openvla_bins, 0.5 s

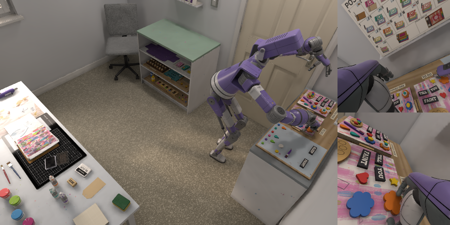R 1057 133 1836, 0 69 72, 96 -20 19, 33, tips 15 14 110, 16 80 109, 6 43 74, -10 41 65. L 1074 -289 1743, -1 69 72, -84 -39 37, 96, tips 15 12 123, 21 -106 124, 4 -106 125, -13 -107 122. Base. Camera 1440, 1 -70 -72

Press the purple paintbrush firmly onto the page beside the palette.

94 134 88 128 159 159 38 130 138 125 129 116 126 128 128 128 128 128 128 128 128 128 128 128 128 255 128 128 128 128 128 128 128 128 128 128 128 128 128 128 128
